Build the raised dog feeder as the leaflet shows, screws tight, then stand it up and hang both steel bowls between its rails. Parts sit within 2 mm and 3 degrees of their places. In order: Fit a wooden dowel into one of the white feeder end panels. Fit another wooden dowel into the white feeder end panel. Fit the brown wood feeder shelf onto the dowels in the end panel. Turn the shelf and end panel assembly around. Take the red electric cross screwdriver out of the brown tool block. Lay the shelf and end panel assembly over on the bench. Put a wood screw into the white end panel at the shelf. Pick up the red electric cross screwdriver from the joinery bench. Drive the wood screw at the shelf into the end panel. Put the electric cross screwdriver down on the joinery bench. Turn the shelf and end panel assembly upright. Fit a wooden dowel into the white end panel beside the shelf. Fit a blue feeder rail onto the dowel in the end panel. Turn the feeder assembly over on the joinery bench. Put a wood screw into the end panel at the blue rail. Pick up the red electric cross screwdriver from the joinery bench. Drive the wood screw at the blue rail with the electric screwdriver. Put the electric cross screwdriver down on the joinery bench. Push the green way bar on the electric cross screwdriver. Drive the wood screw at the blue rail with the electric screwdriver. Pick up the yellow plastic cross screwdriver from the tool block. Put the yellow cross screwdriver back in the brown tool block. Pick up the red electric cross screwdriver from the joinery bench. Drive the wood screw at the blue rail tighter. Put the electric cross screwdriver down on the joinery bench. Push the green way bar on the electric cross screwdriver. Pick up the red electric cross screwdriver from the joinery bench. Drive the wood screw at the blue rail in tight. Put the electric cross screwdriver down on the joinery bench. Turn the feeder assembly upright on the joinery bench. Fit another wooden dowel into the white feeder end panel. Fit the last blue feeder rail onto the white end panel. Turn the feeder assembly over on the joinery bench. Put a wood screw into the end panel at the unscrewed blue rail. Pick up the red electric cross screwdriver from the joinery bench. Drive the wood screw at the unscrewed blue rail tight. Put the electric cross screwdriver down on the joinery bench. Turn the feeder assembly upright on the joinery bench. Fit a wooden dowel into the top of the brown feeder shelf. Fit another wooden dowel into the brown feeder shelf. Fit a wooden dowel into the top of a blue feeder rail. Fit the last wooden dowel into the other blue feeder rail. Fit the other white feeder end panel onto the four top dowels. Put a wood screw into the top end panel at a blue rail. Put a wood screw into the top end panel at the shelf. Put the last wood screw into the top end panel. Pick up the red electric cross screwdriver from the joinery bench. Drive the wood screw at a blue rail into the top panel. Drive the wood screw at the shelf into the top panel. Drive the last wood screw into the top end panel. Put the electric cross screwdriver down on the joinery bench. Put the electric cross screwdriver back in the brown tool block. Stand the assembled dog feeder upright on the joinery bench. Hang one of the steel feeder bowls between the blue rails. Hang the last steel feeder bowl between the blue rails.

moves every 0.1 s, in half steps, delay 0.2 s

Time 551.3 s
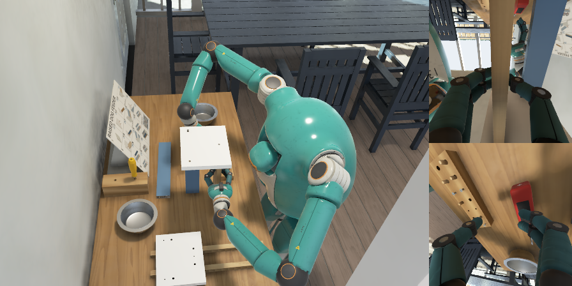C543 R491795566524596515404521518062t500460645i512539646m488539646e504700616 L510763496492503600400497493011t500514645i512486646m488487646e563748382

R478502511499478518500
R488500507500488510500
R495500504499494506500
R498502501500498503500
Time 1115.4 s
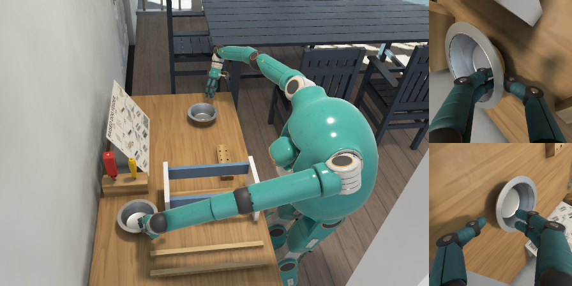C543 R503795665482583447471444422049t500466645i512533646m488533646e559725640 L441812459466583544550555433000t500504644i512489647m488489646e530735439

L500484500t500468476
L499466498
R501500502 L498448501503500500500
L497418500507496502500
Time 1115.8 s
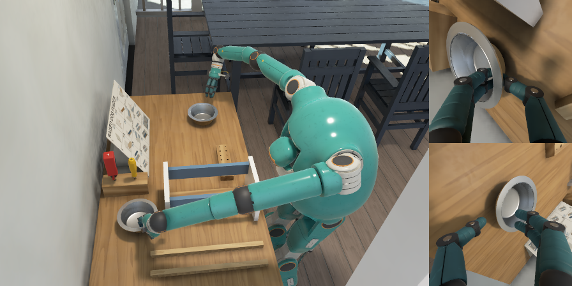C543 R503795665482583447471444422049t500466645i512533646m488533646e559725640 L441810459466583544550555433000t500504644i512489647m488489646e530732437

L497400500511494505500
L494386499520488507500
L493386500529482509500
L491384502533478511500
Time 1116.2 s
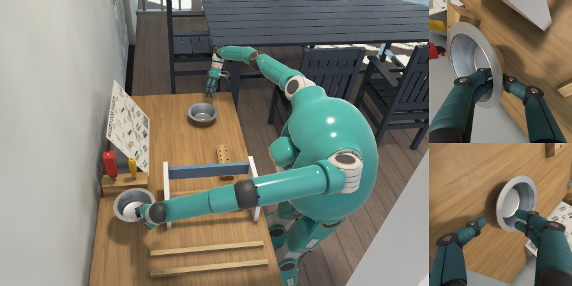C543 R503795665481583447472444422049t500466645i512533646m488533646e559725640 L440791459462580547551560438000t500504644i512489647m488489647e529714428

L498392507532476514500
L520414517524474512500
L541434529514470509500
L561452542508468507500i500530482m500530483
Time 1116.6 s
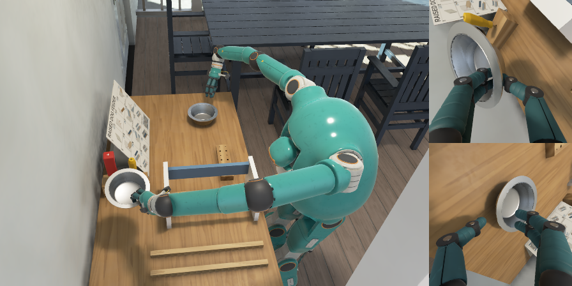C543 R503795665482583447471444422049t500466645i512533646m488533646e559725640 L439767460447564555553576463000t500504644i512489647m488489647e535699415

L577466550502466506500
L587472555499464506500
L595476559497460502500e517408560
L601484563495458496500e509422573
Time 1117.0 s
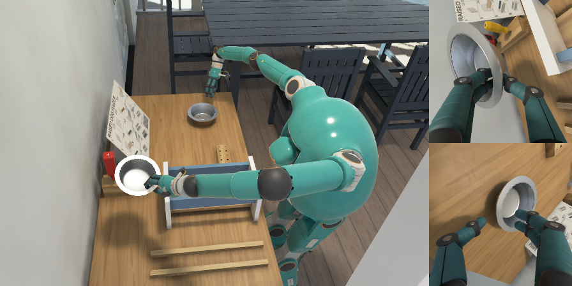C543 R503795665481583447471444422049t500466645i512533646m488533646e559725640 L453757470431558543556581480000t500504644i512489647m488489647e543682411

L599496561492462489500e500452567
L602516561491464477500e491468576
L599526561490468470500
L596526563490470470500
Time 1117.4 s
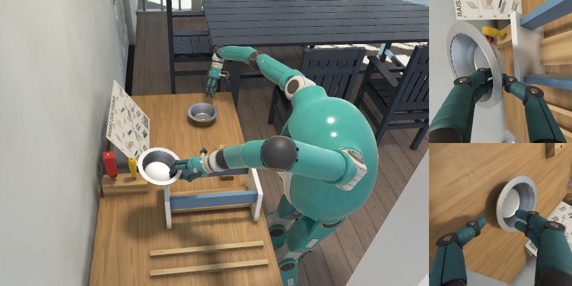C543 R503795665482583447471444422049t500466645i512533646m488533646e559725640 L474755482425563519564577495000t500504644i512489647m488489647e545666423

L585524559491472472500
R500500500 L574522550492478476500e502486588
L552516537494484482500e503492562
L532510524497490490500e502498536
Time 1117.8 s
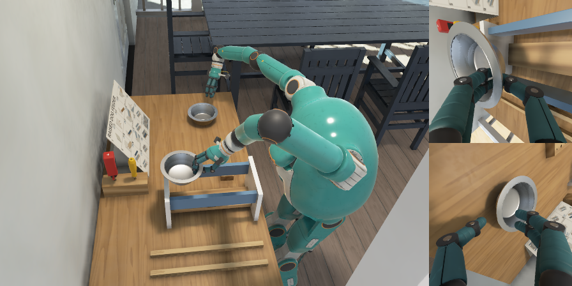C543 R503795665482583447471444422049t500466645i512533646m488533646e559725640 L493760494438579499578562506000t500504644i512489647m488489647e544660443

L517504513500494493500t500469477
L509504506
L502500503
hold
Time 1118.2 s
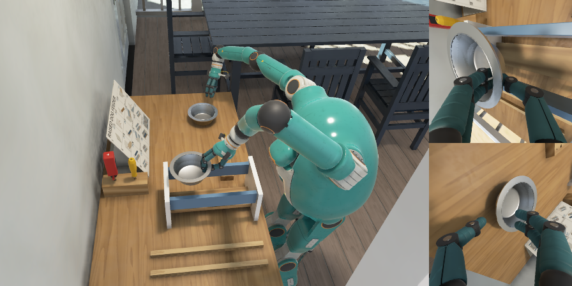C543 R503795665482583447471444422049t500466645i512533646m488533646e559725640 L500762498445583493583556510000t500504644i512489647m488489647e545659452

hold
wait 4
L500508500498498501500
L498518501498498504500
L496534501496498505500
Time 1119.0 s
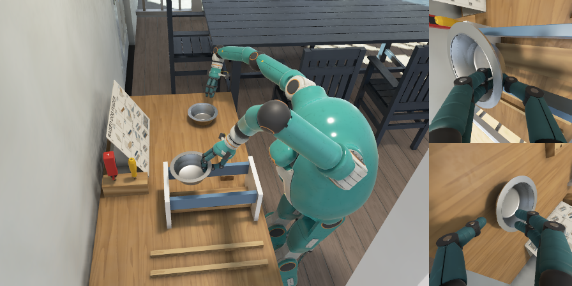C543 R503795665482583447471444422049t500466645i512533646m488533646e559725640 L500762498445583494583555510000t500504644i512489647m488489647e545659453

L494544499495498506500
L497552500496498505500e478536531
L497552500e479538525
L499550498e481538521
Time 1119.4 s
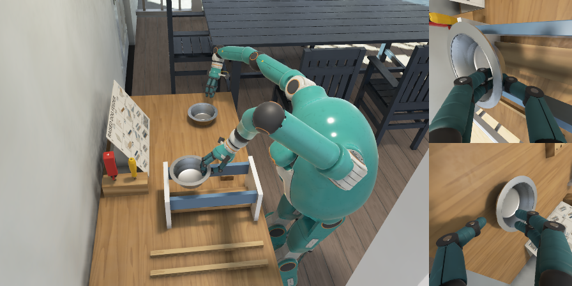C543 R503795665482583448471444422049t500466645i512533646m488533646e559725640 L499769498443581491581558510000t500504644i512489647m488489647e541664457

L500544500t500469478i500531481m500530482e483534515
L500538500498500501500
L500528500
L501514502
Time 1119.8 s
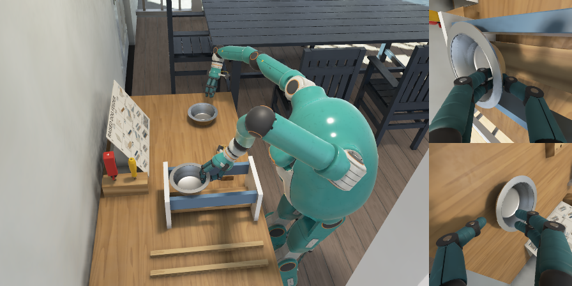C543 R503795665481583447471444422049t500466645i512533646m488533646e559725640 L499780498442581490580559510000t500504644i512490647m488489647e537672461

L502508499
L500504500
hold
hold
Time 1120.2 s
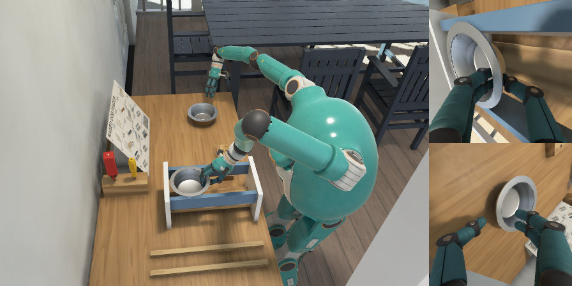C543 R503795665482583447471444422049t500466645i512533646m488533646e559725640 L499784498442581489580559510000t500504644i512490647m488489646e536676462

L500500500t500476485i500524487m500524488
Lt500491496i500509497m500509497
Lt500501500i500499500m500499500
Lt500502500i500498500m500498500
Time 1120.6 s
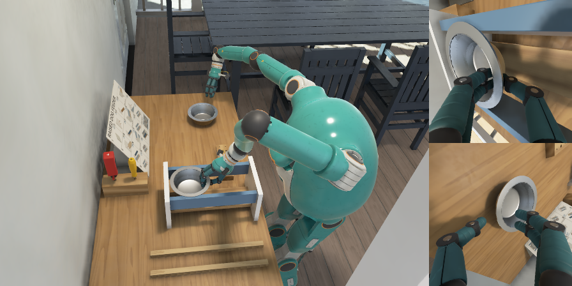C543 R503795665482583447471444422049t500466645i512533646m488533646e559725640 L499785498442581489580559510000t500505645i512489647m488489647e535676462

Lt500503499i500497499m500497499
Lt500504499i500497499m500497499
Lt500516500i500488499m500488499
Lt500523501i500481500m500481500
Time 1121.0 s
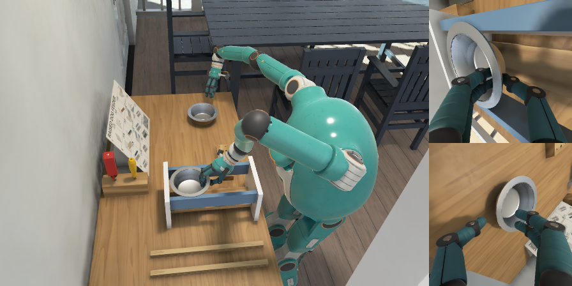C543 R503795665482583447471444422049t500466645i512533646m488533646e559725640 L499785498442581489580559510004t500507644i512486647m488486647e535676462

Lt500522501i500483500m500483500
Lm500490500
Li500496500
hold
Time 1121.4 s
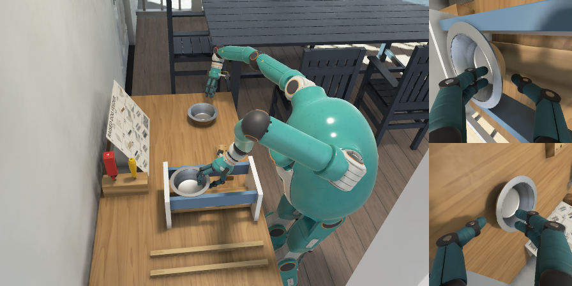C543 R503795665482583447471444422049t500466645i512533646m488533646e559725640 L499785498442580489580559510044t500530645i512469646m488469646e535676462

Lt500501500
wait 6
L502498499
L506494501
L514480502
L525464504
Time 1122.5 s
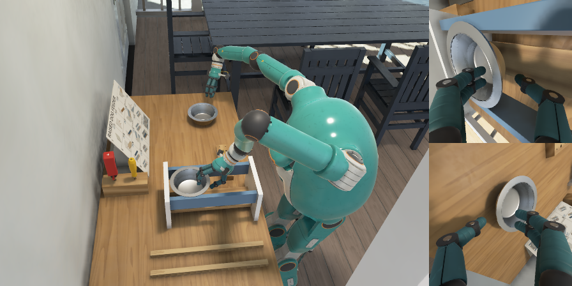C543 R503795665482583447471444422049t500466645i512533646m488533646e559725640 L499784498442580489580559510050t500534645i512467646m488467646e535676462

L538448507
L546438508e534442500
L543440508e536446501
L535452507e529458499
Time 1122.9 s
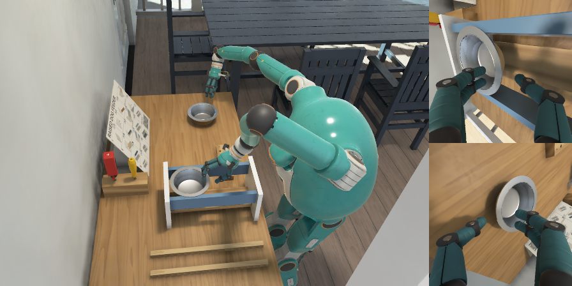C543 R503795665481583447471444422049t500466645i512533646m488533646e559725640 L506776499442580489580559510050t500534645i512467646m488467646e539670462

L521474502e516476498
L508488501
L503496500
hold
